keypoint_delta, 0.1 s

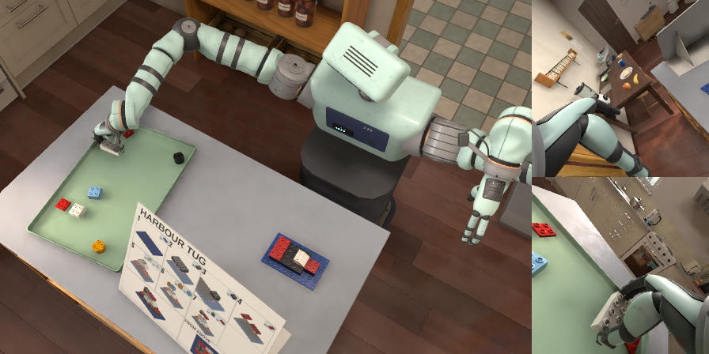R -453 1141 793, 1 100 0, -92 1 39, 59, tips 13 3 105, 17 74 105, 3 74 105. L 419 863 420, 0 100 0, 28 0 96, 81, tips 13 10 103, 18 -89 104, 3 -90 105. Base. Camera 1199, 0 86 51, 100 0 0

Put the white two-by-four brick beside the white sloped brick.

R521468487487501512511500490t500514500i500492500m500494500 L500500500500500500500500500t500500500 B500500500
